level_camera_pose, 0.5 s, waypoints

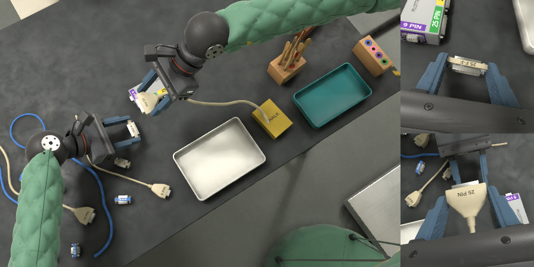R -111 760 301, -61 72 -34, -49 0 87, 54. L -176 885 268, 76 53 39, 45 0 -89, 53. Camera 915, 0 96 28, 100 0 0
R472690325439572466451500587054 L456721317576553539545500411053

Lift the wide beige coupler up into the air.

R472690325439572466451500587044 L456694316575553539546499411043
